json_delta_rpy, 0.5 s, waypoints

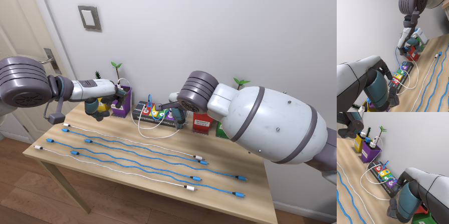R 781 47 150, 6 0 -100, 91 40 6, 10, tips 24 36 133, 26 80 135, 9 54 93. L 697 262 219, 31 0 -95, -82 51 -27, 13, tips 24 -35 133, 26 -82 135, 9 -55 92. Base. Camera 334 -27 578, 74 18 -65, 25 -97 2

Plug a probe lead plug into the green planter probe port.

{"right": {"position": {"x": -47.1, "y": -108.7, "z": -67.5}, "rotation": {"roll": -0.4, "pitch": 3.6, "yaw": -24.0}, "thumb": {"thumb_x": 0.0, "thumb_y": 0.2, "thumb_z": 0.0}, "index": {"index_x": 0.3, "index_y": 0.0, "index_z": 0.3}, "middle": {"middle_x": -0.8, "middle_y": 0.5, "middle_z": -0.6}}, "left": {"position": {"x": -1.8, "y": -62.0, "z": 16.0}, "rotation": {"roll": -0.1, "pitch": -1.1, "yaw": 1.2}, "thumb": {"thumb_x": 0.1, "thumb_y": 0.0, "thumb_z": 0.0}, "index": {"index_x": 0.1, "index_y": -0.3, "index_z": 0.3}, "middle": {"middle_x": 0.0, "middle_y": 0.8, "middle_z": -0.6}}, "base": {"forward": 0.1, "left": 0.1, "turn_left": 0.0}}
